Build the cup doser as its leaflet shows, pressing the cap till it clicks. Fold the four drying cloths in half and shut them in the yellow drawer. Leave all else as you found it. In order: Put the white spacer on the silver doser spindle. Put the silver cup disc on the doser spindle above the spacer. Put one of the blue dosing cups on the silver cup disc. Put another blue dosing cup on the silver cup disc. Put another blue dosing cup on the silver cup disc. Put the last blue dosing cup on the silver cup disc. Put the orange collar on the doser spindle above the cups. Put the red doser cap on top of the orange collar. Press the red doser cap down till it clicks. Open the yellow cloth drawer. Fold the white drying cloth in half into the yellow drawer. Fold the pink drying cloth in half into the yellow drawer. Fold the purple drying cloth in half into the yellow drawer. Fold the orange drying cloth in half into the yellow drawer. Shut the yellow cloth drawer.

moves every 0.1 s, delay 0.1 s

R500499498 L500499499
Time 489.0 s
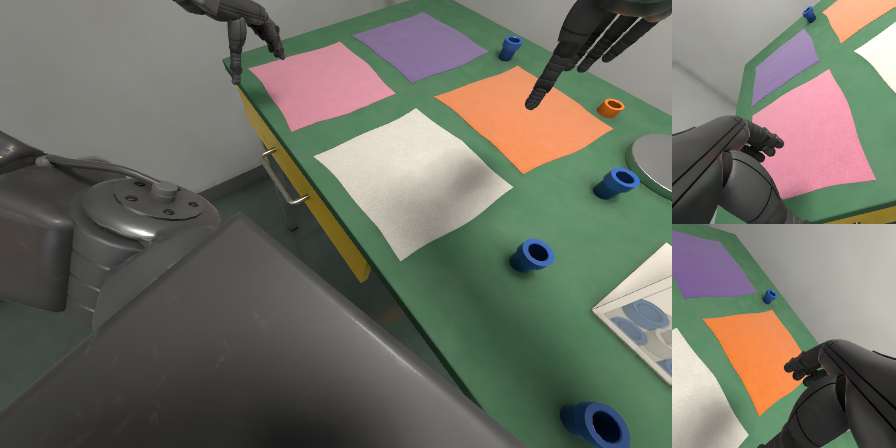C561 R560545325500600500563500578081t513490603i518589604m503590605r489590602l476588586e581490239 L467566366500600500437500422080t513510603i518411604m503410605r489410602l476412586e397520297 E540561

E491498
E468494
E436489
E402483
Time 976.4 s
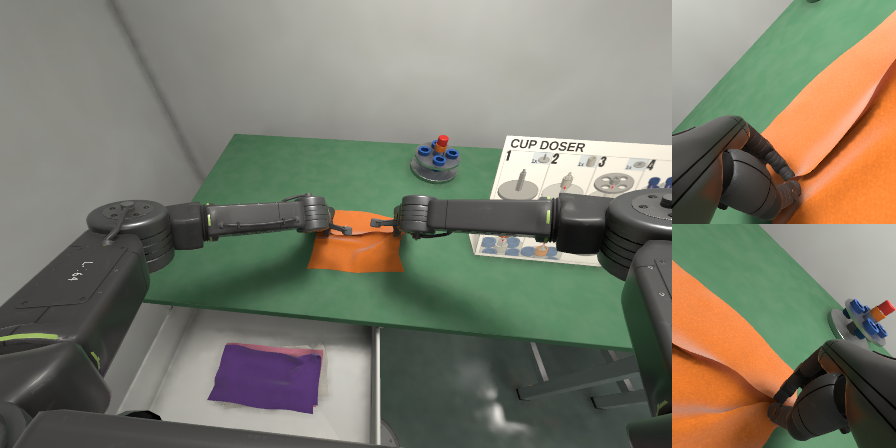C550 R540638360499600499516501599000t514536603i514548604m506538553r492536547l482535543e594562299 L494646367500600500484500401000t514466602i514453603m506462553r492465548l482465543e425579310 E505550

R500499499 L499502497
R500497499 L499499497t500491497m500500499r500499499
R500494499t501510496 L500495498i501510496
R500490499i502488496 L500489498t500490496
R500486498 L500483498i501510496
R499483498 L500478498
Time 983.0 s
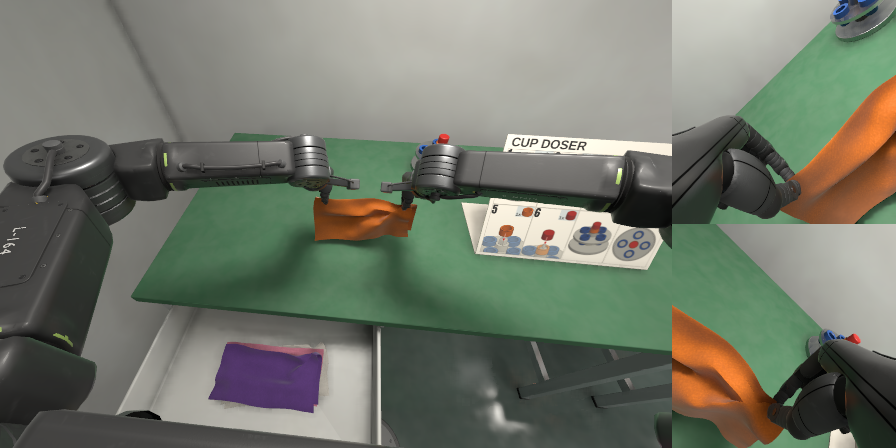C550 R540611359500600500508500600000t513535603i513548605m506538553r492536547l482535543e600548295 L494611362500600499491499400000t513466603i514454604m506462552r492464547l482465543e420556313 E505550

B469517499
B462521499
B455525500
B449527500
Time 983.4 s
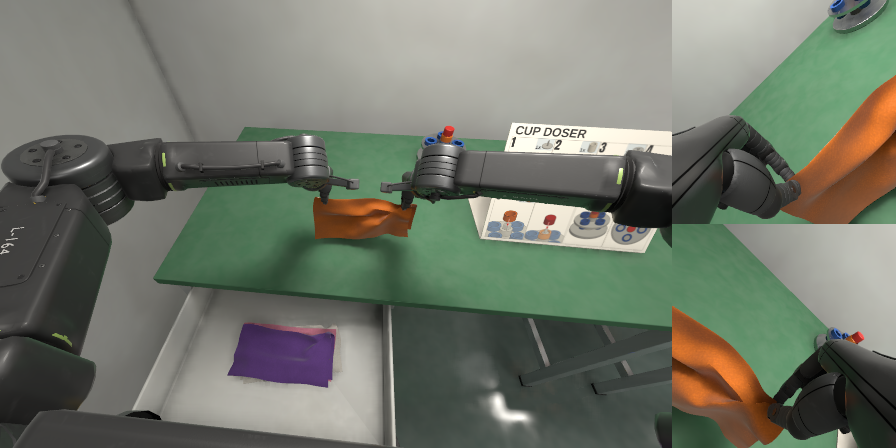C550 R540611359500600500508500600000t513535603i513548605m506538553r492536547l482535543e600548295 L493610362500600500491500400000t513466603i514454604m506462552r492464547l482465543e420556313 E505550

B445530499
B442532499
B440533499
B439533500
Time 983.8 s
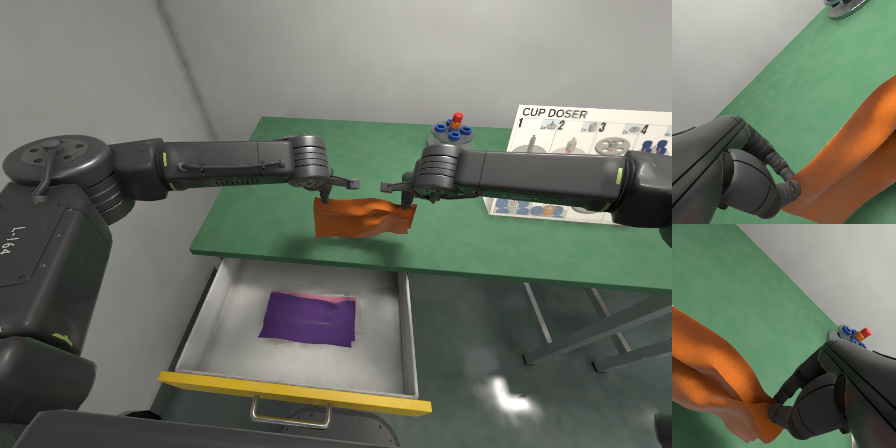C550 R540611359500600500508500600000t513535603i513548605m506538553r492536547l482535543e600548295 L494610363500600500491500400000t513466603i514454604m506462552r492464547l482465543e420556313 E505550

B440533500
B442531499
B445530499
B449528500
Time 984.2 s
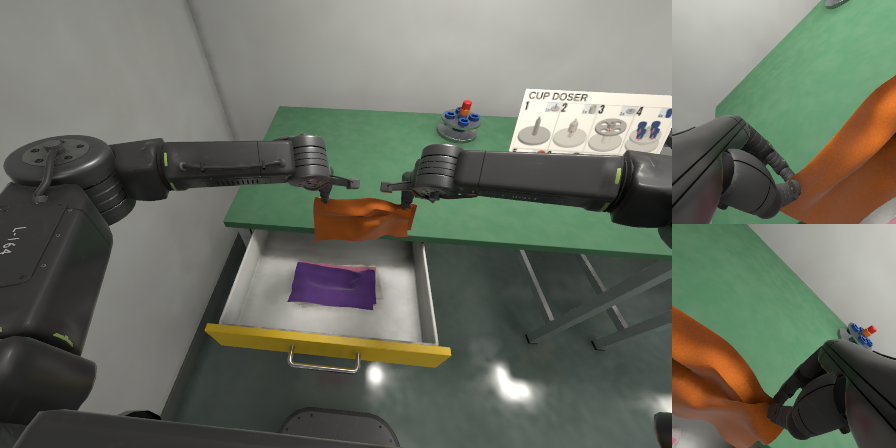C550 R540611359500600500508500600000t513535603i513548605m506538553r492536547l482535543e602548299 L494610363500600500491500400000t513466603i514454604m506462552r492464547l482465543e423556316 E505550

B455524500
B461521499
B468517499
B476513500
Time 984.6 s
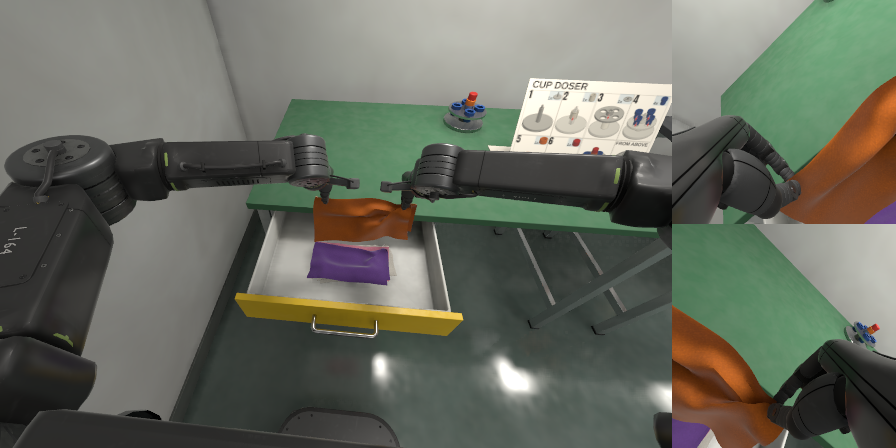C550 R540611360500600500508500600000t513535603i513548605m506538553r492536547l482535543e602548298 L494610364500600500491500400000t513466603i514454604m506462552r492464547l482465543e422556316 E505550

B485508500
hold
hold
hold
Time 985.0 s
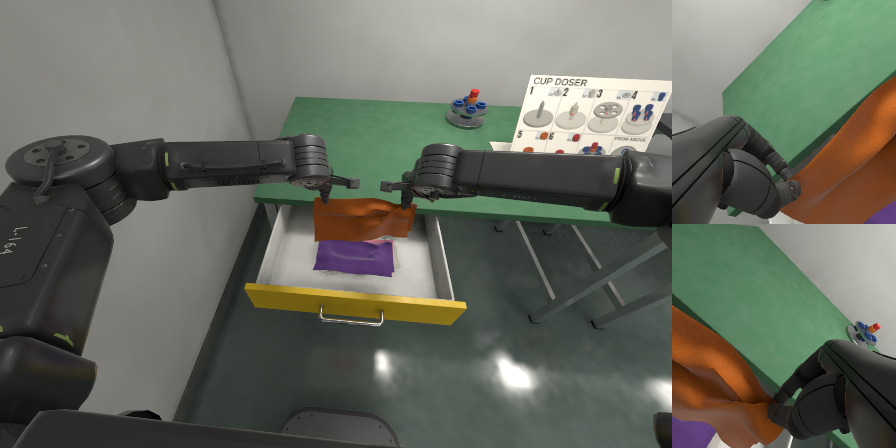C550 R540611360500600500508500600000t513535603i513548605m506538553r492536547l482535543e601548296 L494610364500600500491500400000t513466603i514454604m506462552r492464547l482465543e421556314 E505550

hold
hold
hold
hold
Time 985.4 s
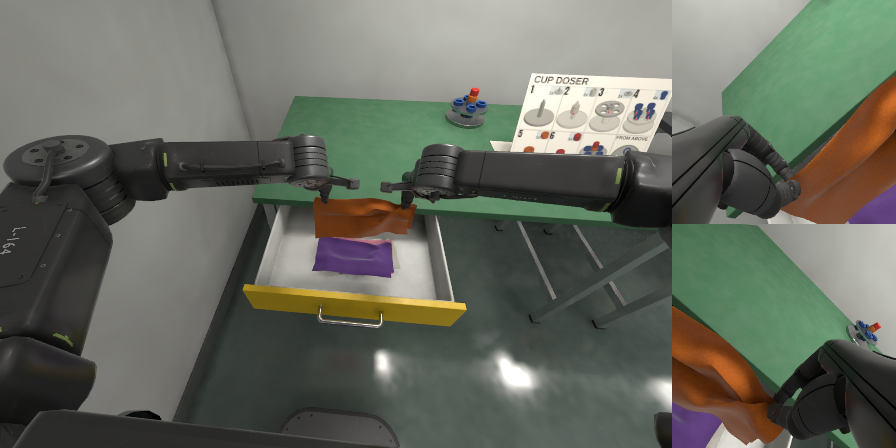C550 R540611359500600500508500600000t513535603i513548605m506538553r492536547l482535543e600548295 L494610363500600500491500400000t513466603i514454604m506462552r492464547l482465543e420556313 E505550

hold
hold
hold
hold
